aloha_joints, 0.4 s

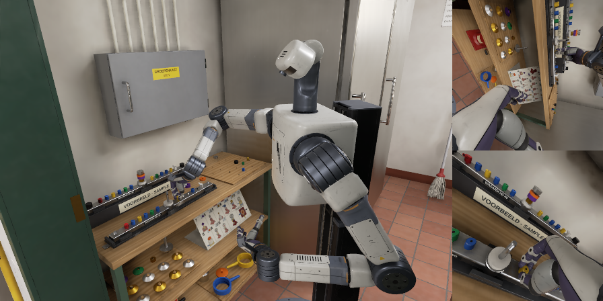R joints 84 52 -114 116 -145 91 -54, 511 -304 50, 9 -9 -99, 64 -76 13, 6, tips 16 34 123, 26 53 126, 7 56 125, -10 43 56, -22 42 51. L joints -36 7 -14 122 77 -64 45, 214 -45 53, -29 -92 26, -64 38 66, 96, tips 15 12 123, 21 -106 124, 4 -106 125, -13 -107 122, -28 -104 102. Torso joints 691. Base. Camera 330 808 662, -4 -94 -34, -100 6 -4
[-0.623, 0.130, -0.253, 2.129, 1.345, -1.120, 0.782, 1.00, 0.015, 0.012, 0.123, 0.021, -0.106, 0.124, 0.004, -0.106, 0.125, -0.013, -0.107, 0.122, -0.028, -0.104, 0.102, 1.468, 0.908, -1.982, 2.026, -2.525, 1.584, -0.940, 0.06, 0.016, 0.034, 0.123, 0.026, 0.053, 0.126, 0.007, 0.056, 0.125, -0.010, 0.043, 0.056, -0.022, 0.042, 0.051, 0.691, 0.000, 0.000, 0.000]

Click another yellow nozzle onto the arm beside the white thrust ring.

[-0.622, 0.130, -0.254, 2.131, 1.342, -1.120, 0.787, 1.00, 0.015, 0.012, 0.123, 0.021, -0.106, 0.124, 0.004, -0.106, 0.125, -0.013, -0.107, 0.122, -0.028, -0.104, 0.102, 1.474, 0.908, -1.979, 2.027, -2.512, 1.589, -0.951, 0.00, 0.018, 0.056, 0.115, 0.021, 0.040, 0.120, 0.006, 0.045, 0.119, -0.010, 0.043, 0.056, -0.022, 0.042, 0.051, 0.691, 0.000, 0.000, 0.000]
